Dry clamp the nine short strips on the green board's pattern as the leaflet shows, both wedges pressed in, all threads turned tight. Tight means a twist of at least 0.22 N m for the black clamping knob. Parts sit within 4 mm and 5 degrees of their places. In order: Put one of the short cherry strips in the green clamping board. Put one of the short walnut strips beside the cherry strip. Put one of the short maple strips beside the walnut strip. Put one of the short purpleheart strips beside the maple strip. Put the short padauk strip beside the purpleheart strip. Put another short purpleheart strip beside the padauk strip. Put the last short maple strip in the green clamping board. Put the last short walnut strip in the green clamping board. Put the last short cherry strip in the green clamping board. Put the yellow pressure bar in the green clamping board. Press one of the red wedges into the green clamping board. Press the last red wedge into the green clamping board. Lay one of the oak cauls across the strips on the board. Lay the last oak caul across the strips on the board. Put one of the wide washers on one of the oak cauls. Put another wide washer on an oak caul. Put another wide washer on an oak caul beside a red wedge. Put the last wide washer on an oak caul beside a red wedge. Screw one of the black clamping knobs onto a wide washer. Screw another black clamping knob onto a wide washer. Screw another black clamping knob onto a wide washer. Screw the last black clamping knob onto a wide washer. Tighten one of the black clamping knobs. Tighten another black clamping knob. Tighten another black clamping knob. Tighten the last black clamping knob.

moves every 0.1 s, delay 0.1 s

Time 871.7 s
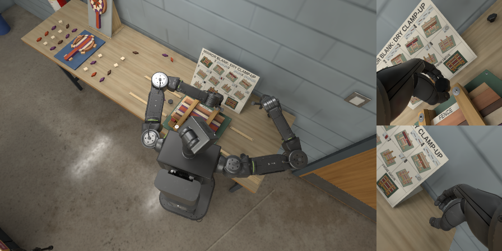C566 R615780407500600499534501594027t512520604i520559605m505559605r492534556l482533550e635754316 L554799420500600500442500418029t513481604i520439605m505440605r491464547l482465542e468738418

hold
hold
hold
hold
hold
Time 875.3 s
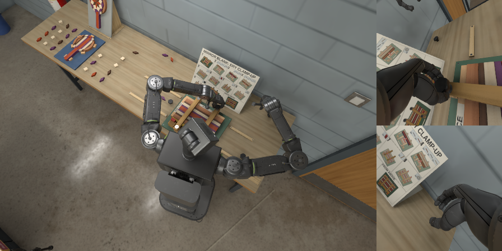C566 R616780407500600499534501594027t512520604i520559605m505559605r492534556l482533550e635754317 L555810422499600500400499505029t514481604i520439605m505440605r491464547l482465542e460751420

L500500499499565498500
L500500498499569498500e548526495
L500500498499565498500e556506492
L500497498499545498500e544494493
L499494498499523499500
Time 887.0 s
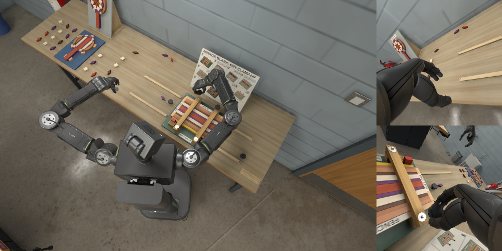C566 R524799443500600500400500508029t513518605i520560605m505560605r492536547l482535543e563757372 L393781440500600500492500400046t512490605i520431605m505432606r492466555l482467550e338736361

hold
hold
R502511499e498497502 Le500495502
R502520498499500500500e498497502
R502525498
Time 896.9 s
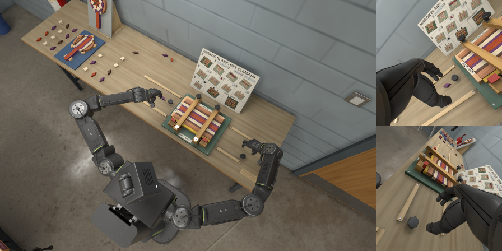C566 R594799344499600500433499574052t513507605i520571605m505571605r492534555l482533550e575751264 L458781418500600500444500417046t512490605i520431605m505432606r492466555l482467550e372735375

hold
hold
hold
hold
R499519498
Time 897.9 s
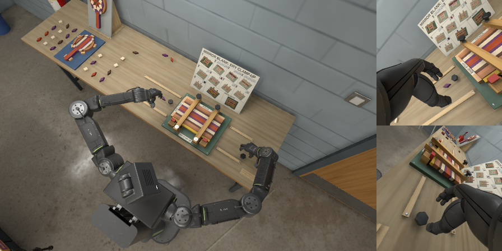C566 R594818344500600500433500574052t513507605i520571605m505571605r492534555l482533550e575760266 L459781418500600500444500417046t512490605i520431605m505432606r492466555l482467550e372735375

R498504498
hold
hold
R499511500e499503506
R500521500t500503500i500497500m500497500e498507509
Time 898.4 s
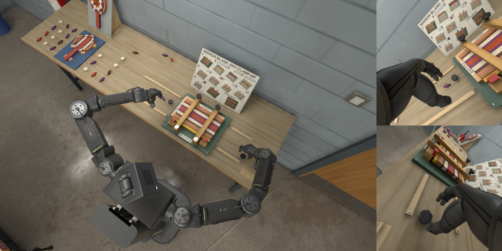C566 R593820344500600500433500574052t513507605i520571605m505571605r492534555l482533550e575761266 L458781418500600500444500417046t512490605i520431605m505432606r492466555l482467550e372735375

R500528500t500505500i500495500m500495500
R499526500m500495500
R499522499t500504500i500495500m500495500
R499516499t500504500i500496500m500496500
R499509499t500501500i500499500m500499500
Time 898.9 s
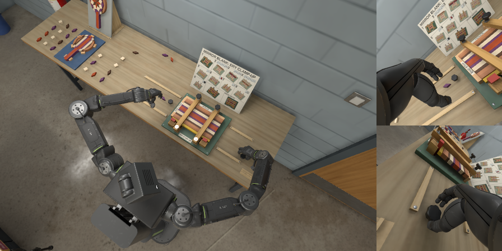C566 R593830344500600500433500574040t513512605i520565605m505565605r492534555l482533550e574764268 L458781418500600500444500417046t512490605i520431605m505432606r492466555l482467550e372735375

Rt500506499i499497499m500497499r500500499
Rt500501500i500499500m500499500r500499500
R499500499t500503500i500498500m500498500r500499500
Rt500507499i500495500m500496499r500500499l500500499
Rt500504500i500496500m500496500r500501500l500500501
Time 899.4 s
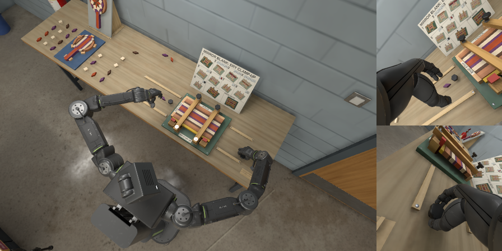C566 R593832344500600500433500574032t513517604i520561605m505562605r492533555l482533549e574766269 L458781418500600500444500417046t512490605i520431605m505432606r492466555l482467550e372735375

Rt500499500i500498500m500500501
Rt500505500m500498500l501500500
Rt501512498i499496499m500495498r500500498l500500498
Rt501516496i499494498m500493497l501500498
Rr500500498l501500498
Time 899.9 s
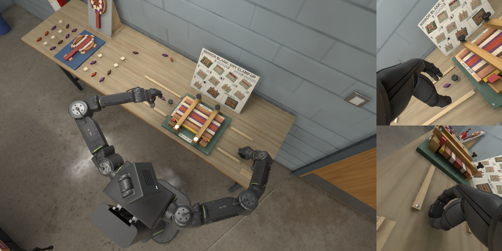C566 R593832344500600500433500574030t513518605i520560605m505561605r492534554l482533549e574766269 L458781418500600500444500417046t512490605i520431605m505432606r492466555l482467550e372735375

Rt501515497i499492499m500492498r500500498l501500498
Rr500500498l500500498
Rr500500498l500500498
hold
R499496499t501515496r500500498l500500498
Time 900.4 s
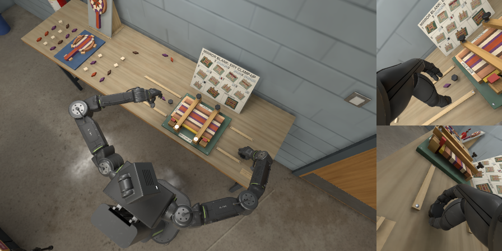C566 R593832344500600500433500574029t513518605i520560605m505561605r492534551l482533546e574766269 L458781418500600500444500417046t512490605i520431605m505432606r492466555l482467550e372735375

R496481500500499500500
R490465502500497500500r500500498l500501498
R476457507500493500500e503478497
R461459511500489500500
R448468515500486500500r499501499l500501499
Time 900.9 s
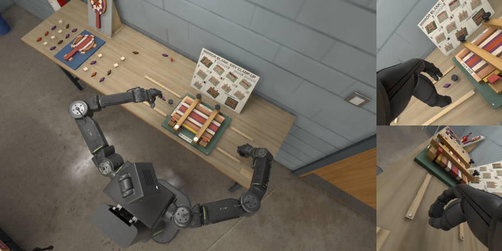C566 R587820346500600500428500569029t513519604i520560605m505561605r492534549l482534544e575759266 L458781418500600500444500417046t512490605i520431605m505432606r492466555l482467550e372735375

R441476517500483501500
R437480519500482501500e497490519
R436482519500481501500
R436482519500482501500r500501499
R436483518500482501500
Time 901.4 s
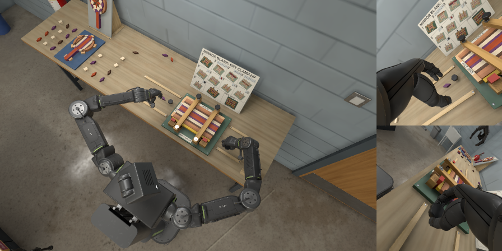C566 R561810354500600500412500548029t513519604i520560605m505561605r491535548l482535543e573755273 L458781418500600500444500417046t512490605i520431605m505432606r492466555l482467550e372735375

R436482518500482501500e489491534
R436483518500482500500
R437483518500482500500
R437483518500481500500
R437482518500482501500e477493543
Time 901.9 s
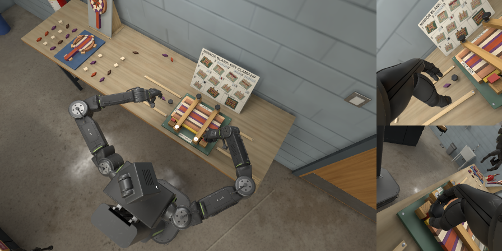C566 R533803363501600500403501523029t513519604i520560605m505561605r491535547l482535543e568751288 L458781418500600500444500417046t512490605i520431605m505432606r492466555l482467550e372735375

R441483517500483501500
R458488511501488501500
hold
R494498500
hold
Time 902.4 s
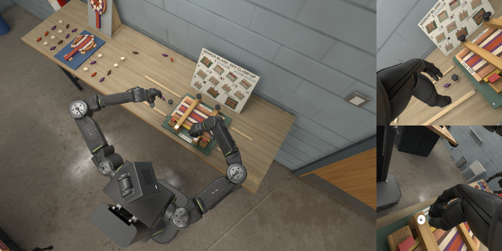C566 R517799368500600500400500507029t513519604i520560605m505561605r491535547l482535543e562750298 L458781418500600500444500417046t512490605i520431605m505432606r492466555l482467550e372735375

R501499499500500500500
hold
R500499499
hold
hold
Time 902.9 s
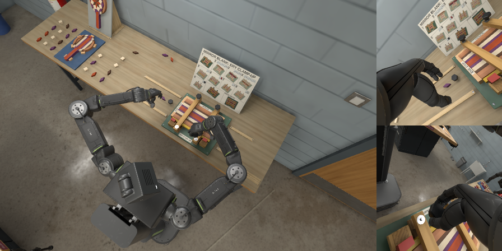C566 R517799368500600500400500507029t513519604i520560605m505561605r491535547l482535543e561750298 L458781418500600500444500417046t512490605i520431605m505432606r492466555l482467550e372735375

R501500497
hold
hold
R501499498
hold
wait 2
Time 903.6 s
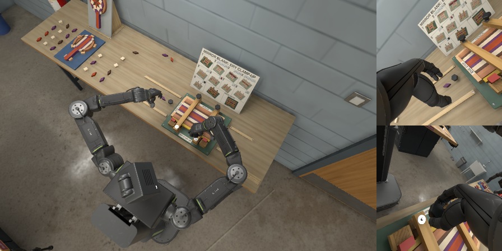C566 R517799368500600500400500507029t513519604i520560605m505561605r491535547l482535543e562750298 L458781418500600500444500417046t512490605i520431605m505432606r492466555l482467550e372735375

R501510499
R502520499
R502525499499500501500
R502522499
R501515499
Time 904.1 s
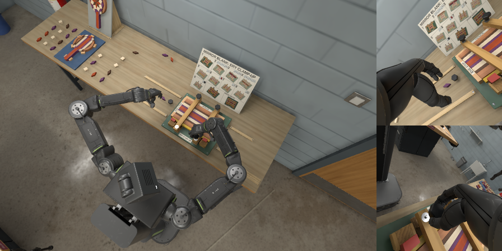C566 R518806368499600499400499507029t513519604i520560605m505561605r491535547l482535543e561754299 L458781418500600500444500417046t512490605i520431605m505432606r492466555l482467550e372735375

R500510499
Re499499502
hold
hold
hold
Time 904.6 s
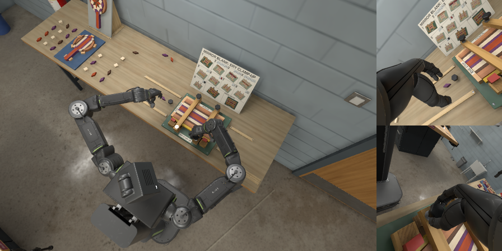C566 R518809368499600499400499507029t513519604i520560605m505561605r491535547l482535543e561755299 L458781418500600500444500417046t512490605i520431605m505432606r492466555l482467550e372735375

Rt500515496r500501500
hold
R500500498
R500502498
R501504498
R501505498
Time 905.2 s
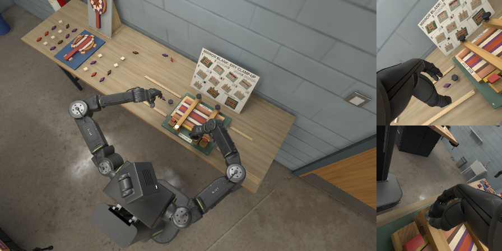C566 R518809368499600499400499507029t512519604i520560605m505561605r492536547l482535543e561754299 L458781418500600500444500417046t512490605i520431605m505432606r492466555l482467550e372735375

R500504498
hold
hold
R501500499500523499500
R501500499500546499500e517486474
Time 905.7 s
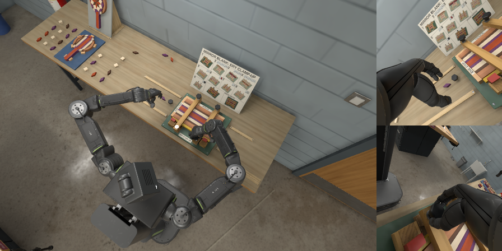C566 R518810368499600499400499508029t512519604i520560606m505561605r492536547l482535543e562755298 L458781418500600500444500417046t512490605i520431605m505432606r492466555l482467550e372735375

R501500498500561499500
R501500498501564500500e509457477
R501500499501559501500
R500500498501553501500t502514497i499492498m499491497
R500500497500548501500e491471503
